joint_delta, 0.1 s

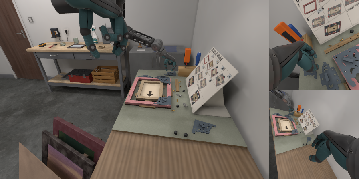R joints 94 105 -98 122 113 -58 -46, 381 -401 1299, 0 0 -100, 57 82 0, 34, tips 15 22 124, 24 71 125, 6 71 125, -10 40 66. L joints -30 23 4 102 2 -39 36, 349 406 925, 1 -1 -100, -93 -37 -1, 25, tips 15 -27 124, 24 -66 125, 6 -67 125, -10 -40 66. Torso joints 650. Base. Camera 598 -671 1392, -41 75 -52, 89 45 -5

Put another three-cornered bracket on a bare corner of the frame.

R500500500500500500500499t500500500i500500500r500500500 L517445539489448464543500t500501500i500500500m500500500r500500499 B500500500
